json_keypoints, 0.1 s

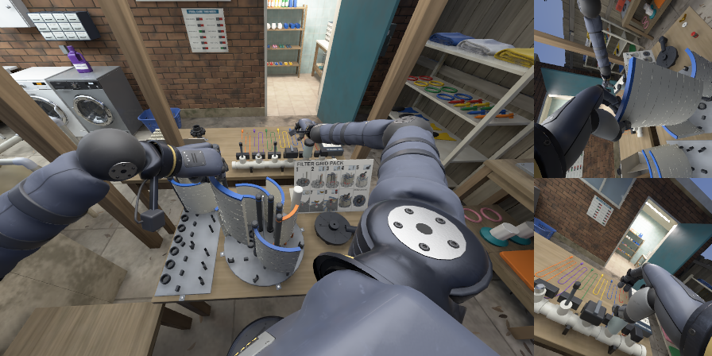R 614 -682 1093, 45 -21 -87, 70 -52 49, 34, tips 15 22 124, 23 72 126, 6 72 125, -10 40 66, -21 39 59. L 443 -149 1262, 46 -20 -87, 32 95 -5, 5, tips 15 -35 123, 23 -54 125, 6 -55 125, -10 -43 56, -22 -41 51. Base. Head -40 46. Camera 112 -52 1591, 53 -45 -72, -64 -77 0
{"right": {"points": [560.0, -657.2, 1196.9, 595.3, -668.1, 1079.6, 633.2, -696.3, 1106.1], "thumb": [15.0, 22.5, 124.5], "index": [23.5, 71.6, 125.9], "middle": [6.4, 71.5, 125.3], "ring": [-10.2, 40.3, 65.8], "little": [-21.3, 39.4, 59.1]}, "left": {"points": [388.7, -124.8, 1366.4, 447.4, -137.1, 1261.7, 439.6, -160.6, 1263.0], "thumb": [14.8, -34.7, 123.3], "index": [23.5, -53.8, 125.1], "middle": [6.4, -55.2, 125.2], "ring": [-10.1, -42.6, 56.1], "little": [-21.6, -41.3, 50.9]}, "base": [0.0, 0.0, 0.000], "head": [-0.699, 0.803]}

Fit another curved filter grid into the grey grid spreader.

{"right": {"points": [559.9, -657.1, 1197.0, 595.2, -667.9, 1079.7, 633.1, -696.1, 1106.2], "thumb": [14.9, 22.6, 124.5], "index": [23.8, 71.7, 126.0], "middle": [6.3, 71.0, 125.4], "ring": [-10.2, 40.3, 65.4], "little": [-21.6, 39.5, 58.3]}, "left": {"points": [361.7, -130.1, 1353.3, 416.0, -154.2, 1248.6, 406.8, -171.9, 1249.8], "thumb": [22.8, -84.7, 88.2], "index": [16.6, -25.2, 107.9], "middle": [3.2, -25.3, 102.3], "ring": [-10.4, -42.1, 55.8], "little": [-21.2, -41.3, 50.8]}}
